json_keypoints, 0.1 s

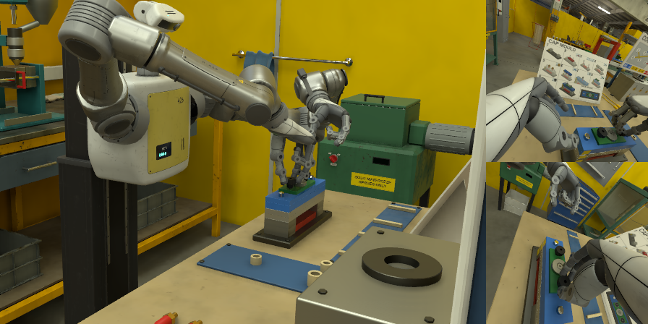R 546 -193 132, 0 1 -100, 55 83 1, 17, tips 16 34 134, 26 68 135, 7 68 135, -11 46 60. L 561 18 180, -1 -81 -58, -100 2 0, 30, tips 13 -18 134, 16 -83 135, 7 -47 80, -11 -43 71. Base. Camera 963 -1408 484, -39 89 -24, 91 41 3
{"right": {"points": [546.4, -194.0, 252.0, 536.1, -208.7, 131.9, 556.6, -177.6, 132.1], "thumb": [15.9, 34.5, 134.1], "index": [26.2, 67.8, 135.2], "middle": [6.9, 67.9, 135.1], "ring": [-10.7, 46.3, 60.1]}, "left": {"points": [562.2, 115.8, 249.9, 535.4, 18.5, 180.4, 585.7, 17.6, 180.4], "thumb": [13.3, -18.3, 134.2], "index": [16.3, -82.9, 135.3], "middle": [6.8, -46.5, 79.6], "ring": [-10.9, -43.3, 71.0]}, "base": [0.0, 0.0, 0.000]}

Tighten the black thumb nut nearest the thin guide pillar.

{"right": {"points": [545.5, -193.7, 252.0, 540.2, -202.5, 132.0, 552.3, -183.8, 132.1], "thumb": [15.9, 52.7, 128.1], "index": [24.6, 59.2, 132.8], "middle": [6.0, 59.2, 131.6], "ring": [-10.7, 46.2, 60.2]}, "left": {"points": [562.3, 115.5, 250.1, 535.5, 18.3, 180.5, 585.8, 17.4, 180.5], "thumb": [13.1, -17.5, 134.1], "middle": [6.8, -47.2, 79.1], "ring": [-10.9, -43.3, 71.1]}, "base": [0.0, 0.1, 0.000]}
